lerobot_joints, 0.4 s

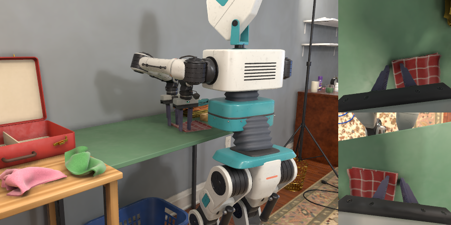R joints 90 -8 -102 91 -96 81 -80, 352 109 17, 9 -2 -100, 1 100 -2, 40. L joints 96 25 -111 88 -80 72 59, 481 110 17, -5 -2 -100, -1 -100 2, 39. Torso joints 317. Base. Camera -975 870 421, 87 -44 -20, -45 -89 0
{"right_j1.pos": 89.6, "right_j2.pos": -8.0, "right_j3.pos": -101.7, "right_j4.pos": 90.9, "right_j5.pos": -95.5, "right_j6.pos": 80.5, "right_j7.pos": -79.9, "right_grip.pos": 31, "left_j1.pos": 96.2, "left_j2.pos": 25.1, "left_j3.pos": -110.9, "left_j4.pos": 88.0, "left_j5.pos": -79.9, "left_j6.pos": 72.4, "left_j7.pos": 59.2, "left_grip.pos": 30, "t1.pos": 316.6, "forward.pos": 0.0, "left.pos": 0.0, "turn_left.pos": 0.0}

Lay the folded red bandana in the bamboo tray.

{"right_j1.pos": 89.0, "right_j2.pos": -8.1, "right_j3.pos": -102.3, "right_j4.pos": 90.4, "right_j5.pos": -96.0, "right_j6.pos": 80.0, "right_j7.pos": -80.1, "right_grip.pos": 31, "left_j1.pos": 95.6, "left_j2.pos": 24.9, "left_j3.pos": -111.1, "left_j4.pos": 87.4, "left_j5.pos": -80.2, "left_j6.pos": 72.0, "left_j7.pos": 59.0, "left_grip.pos": 30, "t1.pos": 316.4, "forward.pos": 0.0, "left.pos": 0.0, "turn_left.pos": 0.0}
